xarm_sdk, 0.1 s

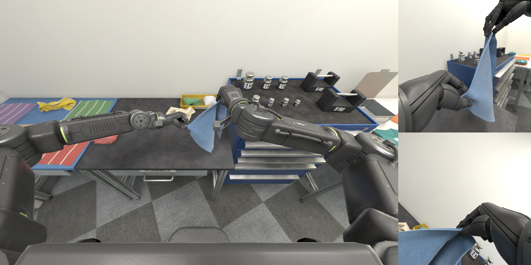R 534 -77 1147, 64 14 -75, 74 15 66, 0, tips 9 37 105, 21 42 106, 6 50 107, -8 36 47, -19 35 43. L 518 47 1015, -15 -66 -74, -87 44 -22, 0, tips 12 -31 106, 22 -41 105, 5 -42 106, -8 -36 47, -18 -35 43. Base. Head 0 50. Camera 131 0 1447, 64 0 -77, 0 -100 0
right.set_servo_cartesian([533.7, -77.4, 1147.1, 138.7, -0.2, 101.9])
right.set_gripper_position(0)
right.move_thumb(8.7, 37.1, 104.8)
right.move_index(20.8, 42.3, 105.6)
right.move_middle(5.8, 50.2, 106.7)
right.move_ring(-8.4, 36.3, 46.7)
right.move_little(-18.5, 35.2, 42.9)
left.set_servo_cartesian([518.0, 47.0, 1015.5, -163.5, -39.9, -127.7])
left.set_gripper_position(0)
left.move_thumb(11.9, -31.2, 105.6)
left.move_index(22.1, -40.7, 105.0)
left.move_middle(4.9, -41.9, 106.4)
left.move_ring(-8.5, -35.7, 46.9)
left.move_little(-18.2, -34.6, 42.9)
base.move(0.0, 0.0, 0.0)
head.move(-0.1, 50.1)

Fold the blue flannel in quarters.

right.set_servo_cartesian([528.7, -82.3, 1138.2, 139.9, 0.1, 102.4])
right.move_thumb(14.4, 57.3, 98.4)
right.move_index(17.4, 32.9, 101.8)
right.move_middle(4.9, 40.5, 102.1)
right.move_ring(-8.5, 35.8, 46.9)
right.move_little(-18.0, 34.5, 43.0)
left.set_servo_cartesian([513.1, 58.3, 1023.1, -160.7, -33.9, -126.9])
left.move_thumb(14.6, -50.7, 97.8)
left.move_index(17.9, -32.8, 101.4)
left.move_middle(4.4, -32.8, 100.4)
left.move_ring(-9.0, -35.1, 47.4)
left.move_little(-17.7, -33.9, 43.7)
head.move(0.0, 50.1)
